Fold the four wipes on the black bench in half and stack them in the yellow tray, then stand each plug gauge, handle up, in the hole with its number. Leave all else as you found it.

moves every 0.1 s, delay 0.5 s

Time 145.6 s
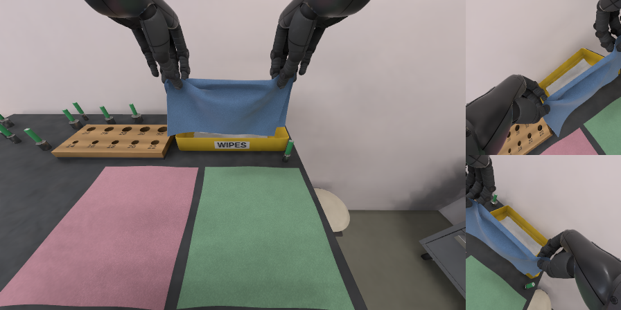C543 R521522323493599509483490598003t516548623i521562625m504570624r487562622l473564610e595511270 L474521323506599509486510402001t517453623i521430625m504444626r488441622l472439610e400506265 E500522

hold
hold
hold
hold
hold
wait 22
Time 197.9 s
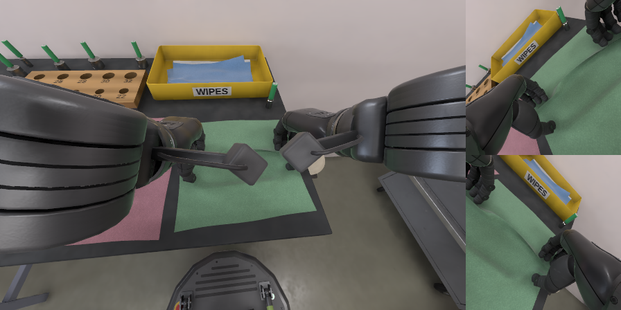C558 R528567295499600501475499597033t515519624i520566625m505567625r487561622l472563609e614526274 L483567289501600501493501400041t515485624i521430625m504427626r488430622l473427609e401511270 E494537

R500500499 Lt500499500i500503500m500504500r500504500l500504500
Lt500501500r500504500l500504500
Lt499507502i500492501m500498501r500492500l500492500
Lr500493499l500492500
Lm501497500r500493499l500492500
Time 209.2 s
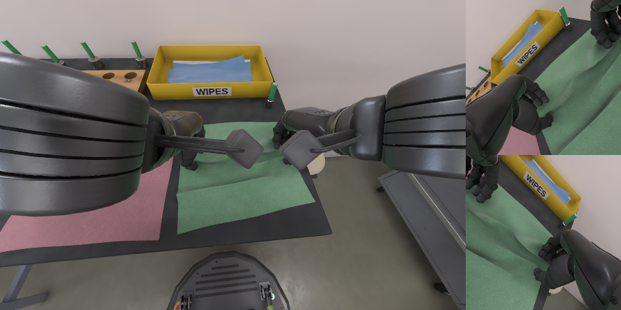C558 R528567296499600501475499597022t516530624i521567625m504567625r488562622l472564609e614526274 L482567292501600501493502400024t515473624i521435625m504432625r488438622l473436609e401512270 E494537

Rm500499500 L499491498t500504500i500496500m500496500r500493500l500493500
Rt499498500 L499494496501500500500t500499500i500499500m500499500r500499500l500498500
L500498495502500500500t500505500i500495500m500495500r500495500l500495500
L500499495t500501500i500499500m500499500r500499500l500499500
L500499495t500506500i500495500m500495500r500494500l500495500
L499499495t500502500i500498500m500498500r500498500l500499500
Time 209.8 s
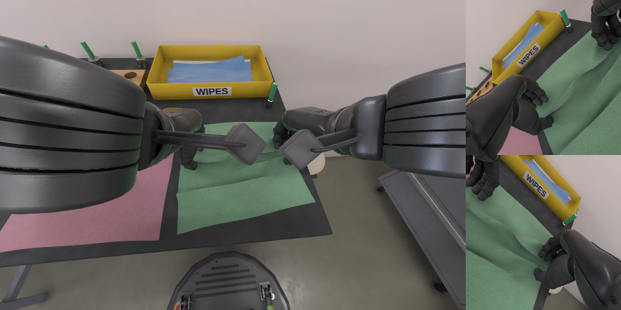C558 R529567296499600501475499597022t516530624i521566625m504567625r488561621l472563609e614526274 L482565292501600501493501400028t515475625i521432625m504432625r488432622l472430609e401511270 E494537

L499499495t500505500i500495500m500495500r500495500l500495500
L499499495t500502500i500498500m500498500r500498500l500497500
L500499495t500505500i500495500m500496500r500495500l500495500
L500499495t500502500i500498500r500497500l500496500
L500499495t500505500i500496500m500496500r500495500l500496500
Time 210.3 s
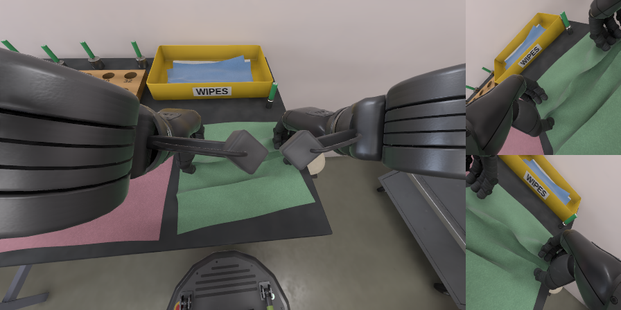C558 R528567296499600501475499597022t515530623i521566625m504566625r488561621l472563609e614526274 L482564290501600503493503400038t515479624i521427625m504426625r488426622l472424609e401510269 E494537

L499499495t500508500i500493500m500493500r500493500l501496500
L499502495l501497500
L499504497l501498500
L500506498l500497500
L500505499
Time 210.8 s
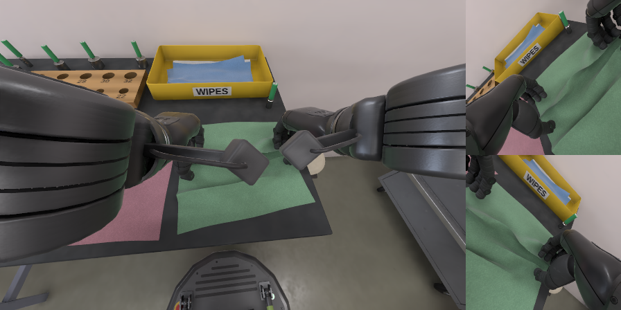C558 R528567296499600501475499597022t515530623i521566625m504566625r488561621l472563609e614526274 L482564288501600503493503400048t515484624i521422625m504421625r488421622l472418609e401510269 E494537

L500504499
L500503500
L500502499
Lt501499500i500501500m500501500
L499502499t501497500r500505500l500505500
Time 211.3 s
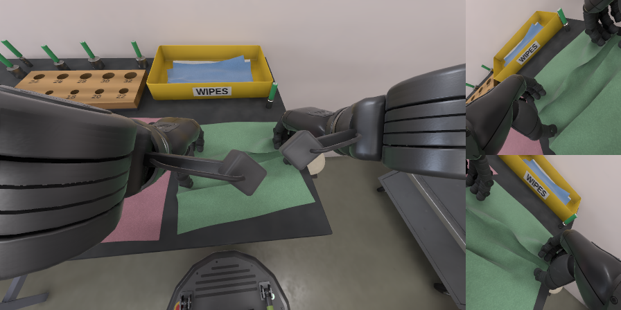C558 R529567296499600501475499597022t515530623i521566625m504566625r488561621l472563609e614526274 L482566287501600503493503400062t514492624i521415625m504415625r488414622l473412609e401510269 E494537

L499502501t501492500i499504500m500502500r500506500l500507500
Lt501499500i499500500m500501500r500504500l500503500
L500501502t501494500i500502500m500501500r500503500l500502500
Rt500498501 L500501503t501499500i500503500m500503500r500501500l500500499
L500501503t501495500i500502500m500501500r500502500l500502500
Lt501490500i500503500m500502500r500502500l500502500
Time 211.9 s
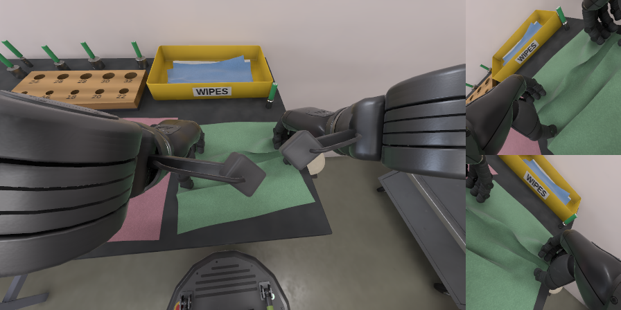C558 R528567296499600501475499597022t515530623i521566625m504566625r488561621l472563609e614527274 L482567287501600502493503400061t514492624i521416625m504415625r488417622l473416610e401511270 E494537

Ri500499500r500499500 L500501502t501484500i500504500m500502500e501498499
L500501503
Lt502485499i500504499m500503499r500502500l500502500
L499501503502500500500t502486499i500504499m500503499r500503500l500503500
Rt500498500 L499501503t502487499i500504500m500504500r500504500l500504500
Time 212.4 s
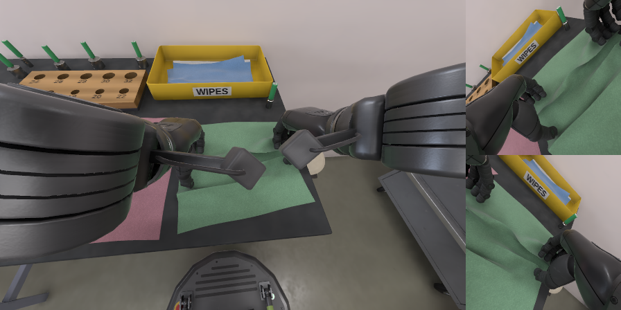C558 R528567296499600501475499597021t515530624i521566625m504566625r488561621l472563609e614527274 L482567288501600502493502400060t514495624i521419625m504418625r488421622l473419609e401511270 E494537

L499501503r500504500l500504500
L500501503t501489499i500503500m500503500r500504500l500503500
L500502503i500503500m500503500r500504500l500503500
L500501503t501490499i500504500m500504500r500503500l500503500
Lt501491499r500503500l500503500
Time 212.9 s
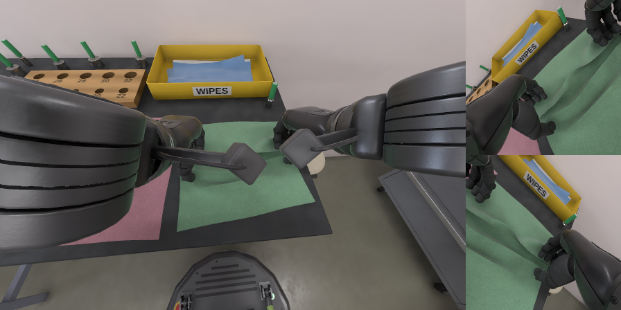C558 R529567296499600501475499597021t515530624i521565625m504566625r488560621l472563609e614526274 L482567289501600503493503400046t514485624i521426625m504422625r488424622l473423609e401510270 E494537

L500501503502500500500t501490499i500503500m500503500r500503500l500503500
Lt501490499i500503500m500503500r500503500l500503500
Lt501491498i500503499m500503499r500503500l500503500
Lt501491498i500503499m500503499r500503500l500503500
L499501500t501493499i500503499m500503500r500503500l500503500
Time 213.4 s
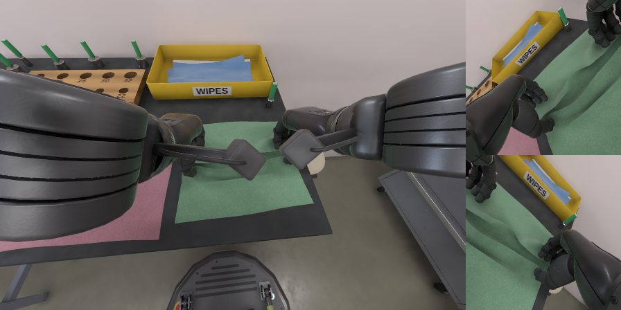C558 R528567296499600501475499597021t515530623i521565625m504566625r488560621l472563609e614526274 L482567291501600503493503400034t515478624i521431625m504428625r488431622l473428609e401511270 E494537

Li500502500
Ll500502500
Lt499506502i500495502m500498501r500495500l500495500
Rt500501500i500499500m500499500 Lt499502502i500499501m500502501r500498500l500498500
R499500500501500500500t500505499i500497499m500498499 L500501500500499500500t500501501m500501500r500503500l500503500
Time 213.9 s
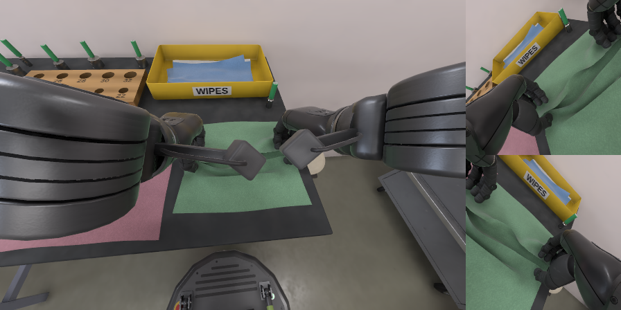C558 R529567296499600501475499597021t515529623i521565625m504566625r488560621l472563609e614526274 L483567291501600504493504400021t516470622i521436624m504433624r488435622l473433609e401511270 E494537

R499500500502501500500t500509498i500495499m500497499 Lt500495499i500505499m500503499r500506500l500506500
R499500501 L499502501t500491498i500506499m500503499r500506500l500506500
Rl500499500 L499501502t501494499i500503499
R499499502501500500500t501504499i500498499m500498500r500499500l500498500 L499501503t501492498i500502499
R499499502i500498500 L500501503500500500500t501493498i500502499m500502500l500501500
R499500502r500499500 Li500502500r500501500
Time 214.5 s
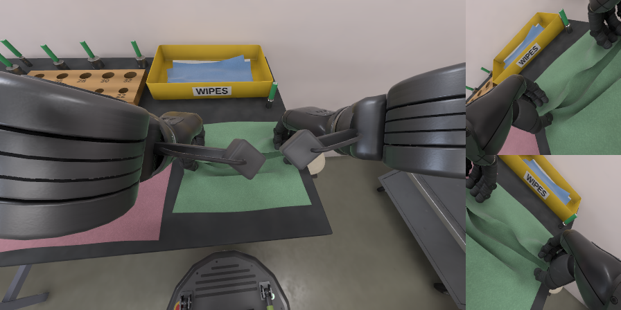C558 R528567296499600501475498597020t515530623i521564625m504565625r488560621l472563609e614526274 L482567291501600504493504400021t515470624i521435625m504434625r488435622l472433609e401511270 E494537

R499499501r500499500 L500500502
R499499502t500502500i500499500m500499500r500498500l500499500 L500500502t500497500i500501500l500501500
R499500502t500503500 L500500502i500501500m500501500r500501500
R499500502i500499500m500499500 L499499502t500498500i500501500r500502500l500502500
R499500502t500503499i500498499m500498500r500499500l501499500 L499500502t500497499i500502500m500501500
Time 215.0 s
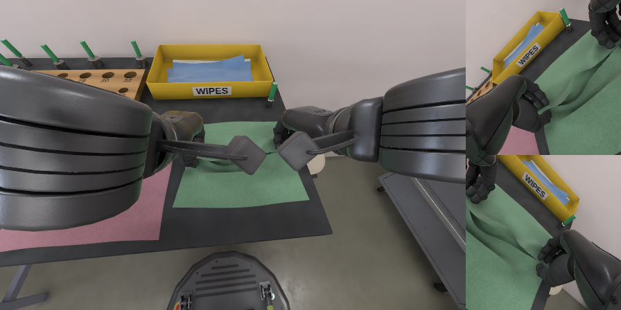C558 R528567297499600503476496597006t516539622i521559624m504561624r488559621l472561609e614526275 L483567292500600504493504400008t516463622i521441624m504438624r488441622l472439609e402511270 E494537

Rt500504499r500499500l501498500 Lt500497499m500501500r500502500l500502500
Lt500497499i500502500m500501500
Rr500499500l500499500
Rm500499500 L500500500t500496499m500501500
Ri500499500r500499500 Li500502499r500501500l500501500
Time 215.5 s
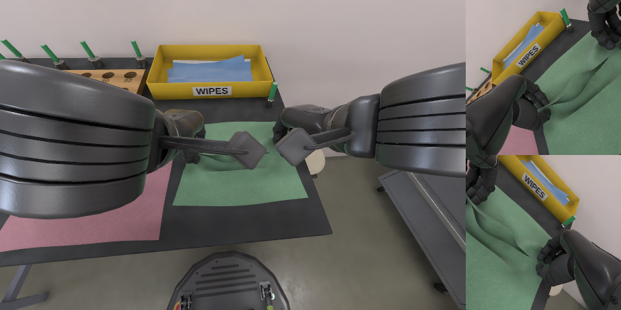C558 R528567298499600503475496597005t516539622i521558624m504561624r488558621l472560609e613527275 L483567293500600504493504400005t516461622i521442624m504440624r488442622l472440609e402512270 E494537

Rt500503499l500499500
Lm500501500
Rr500499500 Li500502500
hold
R500498499
R500495499t500502500 Lt500495499i500502499
R500492499i500499500 Lm500501500r500501500l501501500
R500491499
R499491499m500499500l500499500
R499491499t500498501i500500501r500499500 Li500503500
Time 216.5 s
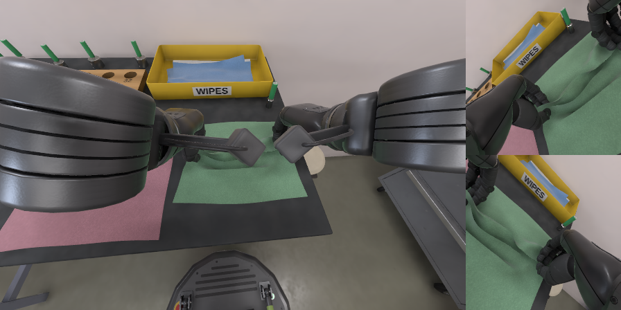C558 R528567298499600503475496597002t516541622i521556623m504558624r488555621l473557609e613527275 L483567294501600504493504400002t516461622i521444624m504442624r488445622l472443609e402512271 E494537

R499491499t500497501i500501501m500500501 L499499499i500504499
R500491499t500496501l500499500 L499496499t500495498
R500493500t499494501i500504501m500504501r499503501l499503501 L500494499m500502500r500501500l500501500
R500495499t499484502i500515502m500514501r500510501l498515502 L500492499
Rt499474501i500524501m500519500r500528501l499526501 L500492499t500495499
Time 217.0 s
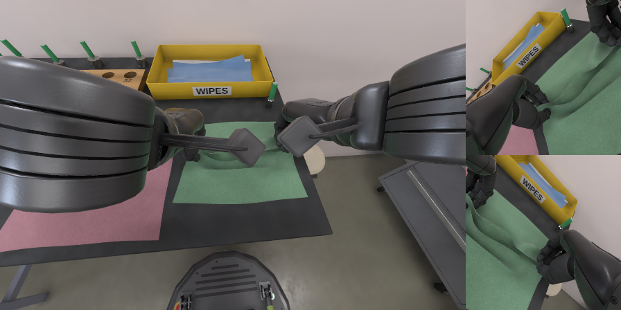C558 R528564298499600504475496597000t516542622i521555624m504557624r488555621l473556609e613525275 L483567294500600504493504400002t516460623i521444624m504442624r488446622l473444609e402512270 E494537

R500497499t500475501i500520500m500521500r501524500l501524499 L499492499
Ri500515499m500515500l501515498 L500493499
Rm500508500r500508499l501508499 L500493499t500494498i500504499m500502499r500501500l500501500
R499498499 L500493499
L499493499
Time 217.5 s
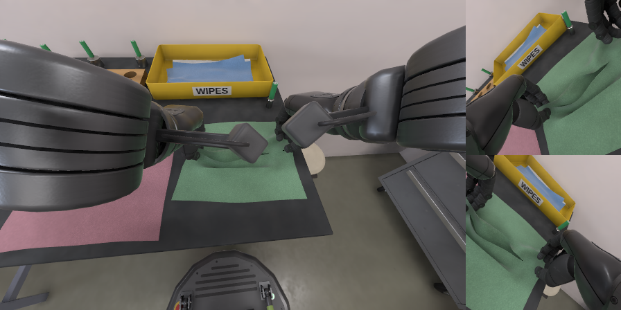C558 R528561298499600503475496597022t515529624i521566626m504567626r487561622l471566611e613524274 L483565294500600504493504400001t516460622i521445624m504443625r488447622l473445609e401511270 E494537

R499497499l501500500 L499493499
Rl500502499 L499492500
R500497499 L500492500
L500493499
L500493498
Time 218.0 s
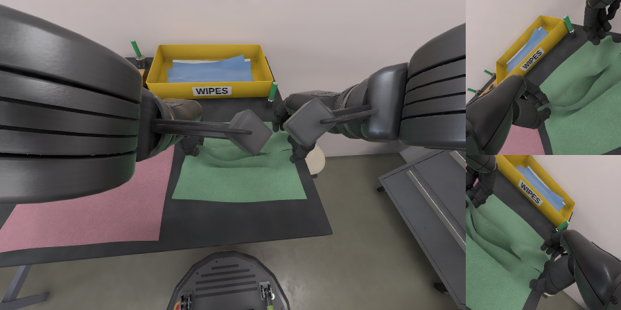C558 R528561298499600504475496597062t515508625i521585625m504585626r488585622l472588610e613524274 L483562294500600504493504400000t516459623i521444625m504444624r488448622l473446609e401509269 E494537

R499498499l500502499 L500493499
L499494499
R499497499
hold
Rl499504499 L500499499
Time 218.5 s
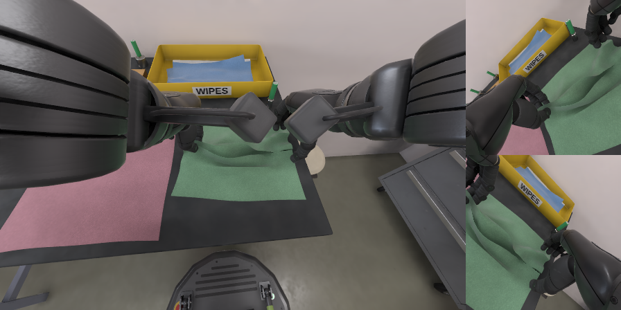C558 R528560298499600504475496597062t515508625i521586625m504585626r488586622l473587610e613524274 L483559294500600504493504400000t516459623i521444625m504444624r488448622l473446609e401508268 E494537

hold
Rl499503499
Rl499502499
hold
hold
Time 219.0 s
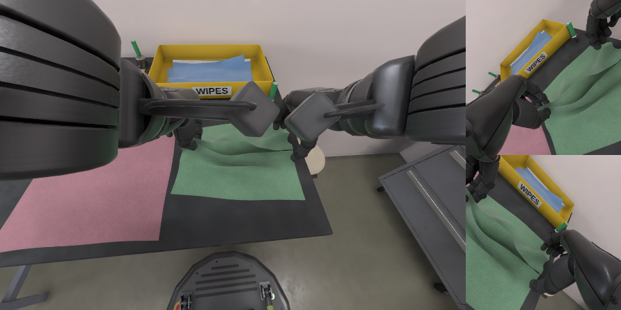C558 R528559298499600504476496597062t515508625i521586625m504585626r488586622l473585610e613523274 L482557294500600504493504400000t516459623i521444625m504444624r488448622l473446609e401508268 E494537

Rl500502499
R499499499 L499500500
hold
Rl499504499
Rl499504499
Rl499503499
R499500499t500501500i500497500m500496500r500497500l500500499
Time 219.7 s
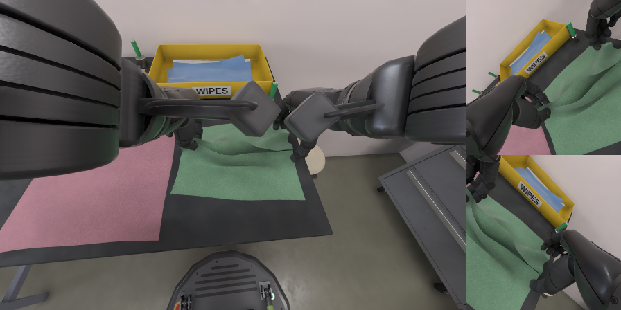C558 R528559298499600504475496597062t515508625i521586625m504585626r488586622l473586610e613523274 L483557294500600504493504400000t516459623i521444625m504444624r488448622l473446609e401508268 E494537

R499503500498500500500t500503500i500495500m500495500r500495500l500497500
R499506501496500499500i500495500m500495500l500495500
R498508502t500503500i500495500m500496500r500496500l500495500
R498509501t500503500i500497500l500496500
R498509501e500502501
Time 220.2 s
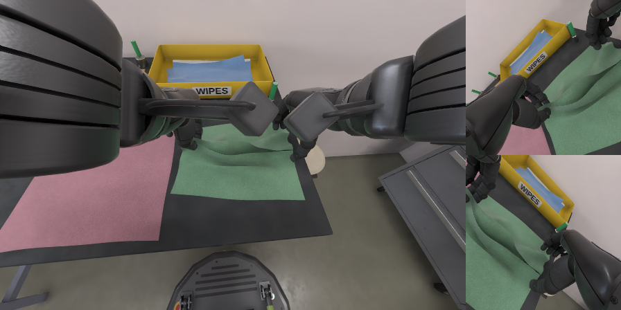C558 R528559298499600503476496597062t515508625i521586625m504585626r488586622l473588609e613523274 L482557294500600504493504400000t516459623i521444625m504444624r488448622l473446609e401508268 E494537

R499509501500500500500t500499500
R499507500t500504499i500497499m500497499r500493500l500493500
R499507499t500502500i499500500m500500499r500500499l500499500
R499505500t500503500i500498500m500499500r500497500l500497500 L499499499
R500503500t500501500i500501500m500502500r500503500l500503500
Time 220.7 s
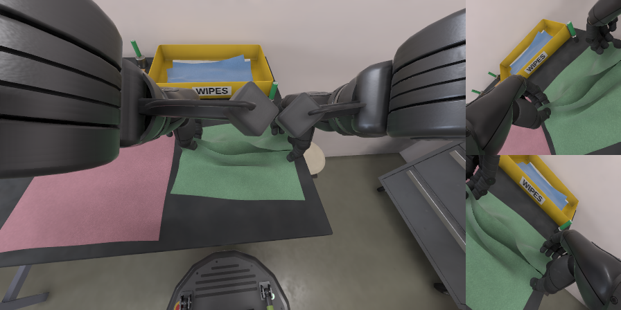C558 R527563299500600500475500597051t515512625i521578625m504578626r488579622l473582609e612525276 L482557294500600504493504400000t516459623i521444625m504444624r488448622l473446609e401508268 E494537

R500501499i500501500r500502500
Ri500500501m500500501r500499500l500499500
R500500498t500506499i500497500m500498500r500494500l500494500
R500500498t500510499i500495500m500497500
R500500496t501511498i500493499m500496499r500496500l500496500
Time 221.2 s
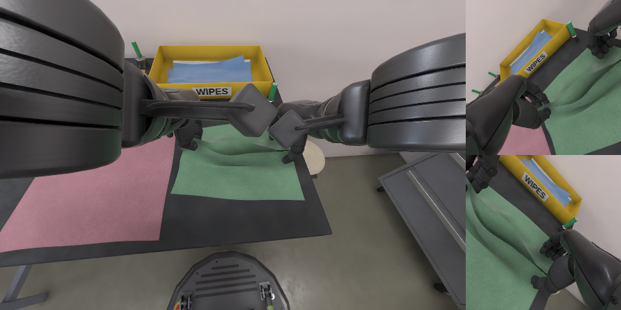C558 R527567299500600500475500597047t515515625i521577625m504577625r488576622l473578609e612526276 L482558294500600504493504400000t516459623i521444625m504444624r488448622l473446609e401508268 E494537

Rt500509499m500495499r500497500l500498500
R501500495499500500500t500506499i500495499m500495499r500497500l500497500
Rt500504500i500495499m500496500r500497500l500497500
R500499496t500503499i500495499m500497500r500497500l500497500
R500499496t500503500i500495500m500497501r500497500l500497500
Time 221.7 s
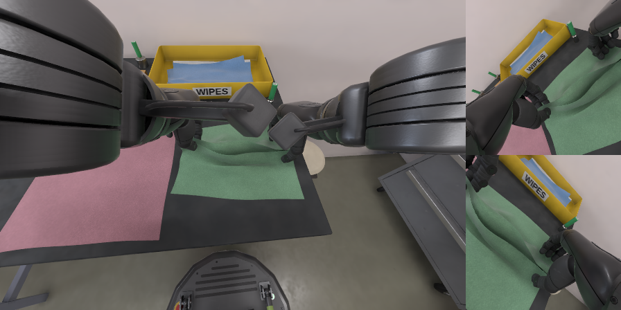C558 R527567299500600500476500597038t515522624i521574625m504577625r488572622l472574609e612526276 L482558294500600504493504400000t516459623i521444625m504444624r488448622l473446609e401508268 E494537

R500499496t500503500m500497500l500497500
R500499497i500497500m500497500r500498500l500497500
R500500497t499493502i500502501m500498500r500503500l500503500
Ri500503501
Ri500503501m500499501
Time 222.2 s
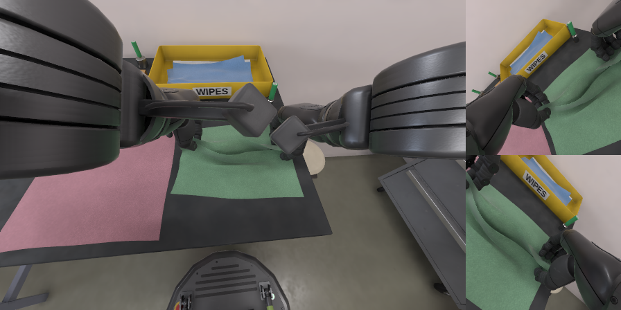C558 R527567298500600499476501597023t516531622i521568624m504571624r488568622l472570609e612526276 L482558294500600504493504400000t516459623i521444625m504444624r488448622l473446609e401508268 E494537

Ri500503501 L500499499
Rt500497500
Rt500499500
hold
R500500499500500500500i500502500m500498500
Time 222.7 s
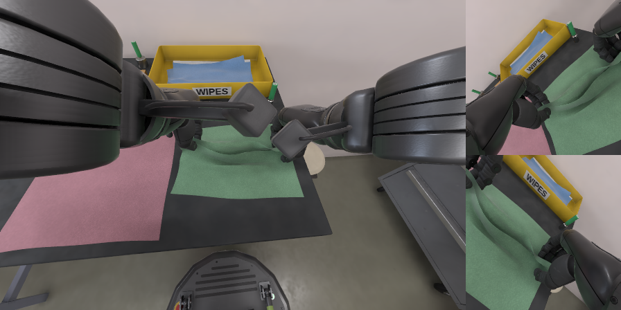C558 R527567297500600499475501597025t515528624i521566625m504569625r488568622l472570610e612526276 L482558294500600504493504400000t516459623i521444625m504444624r488448622l473446609e401508268 E494537

R500500498502500500500i501500500r500499500l500499500
Rt500502499i500497499r500495500l500495500
R500500500t501507499i500494499m500497499r500493500l500493500
Rt501511498i499493499m500497499
R499500502i500495499
R499500502t501507498i500496499m500497499r500498500l500498500
R499499502501500500500t500504499i500497499r500497500l500497500
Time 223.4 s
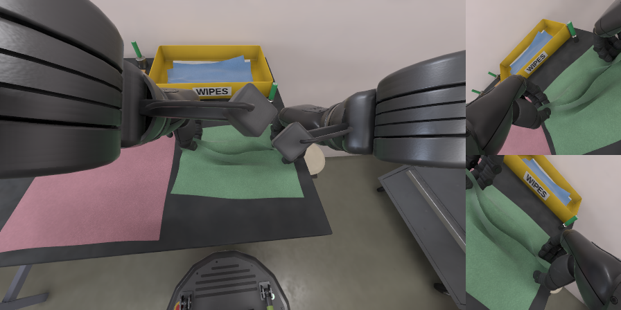C558 R527567297500600501475499597028t515525624i521569626m504569626r488569622l472571609e613526276 L482558294500600504493504400000t516459623i521444625m504444624r488448622l473446609e401508268 E494537

R499499502m500498500
R499499502
R499499502t500502500i500499500r500499500
R499499502i500498500m500499500r500499500l500499500
R499499502
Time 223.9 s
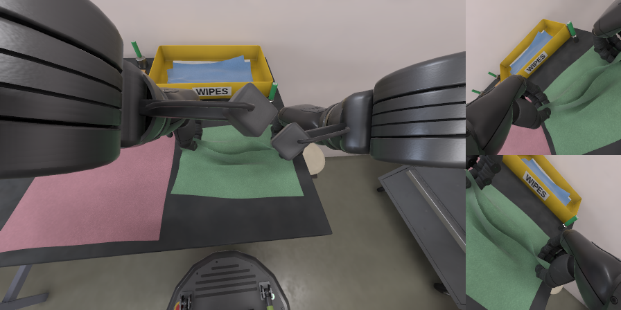C558 R527568298500600501475499597010t516537622i521560624m504564624r488561622l472563610e612526276 L482558294500600504493504400000t516459623i521444625m504444624r488448622l473446609e401508268 E494537

R499499501t500502500i500498500m500498500r500498500l500498500
R499499501
R499499502i500498500r500498500l501498500
Rt500503499i500498500m500498500r500498500
R499499501t500503499i500498500l500498500
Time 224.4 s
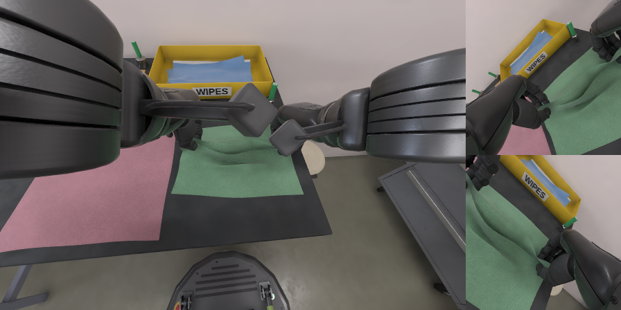C558 R527568299500600502475498597006t516539622i521558624m504562624r488559622l472561609e612527276 L482558294500600504493504400000t516459623i521444625m504444624r488448622l473446609e401508268 E494537

hold
Rt500504499i500498499m500499500r500499500
Rm500499500l500499500
Rr500499500
hold
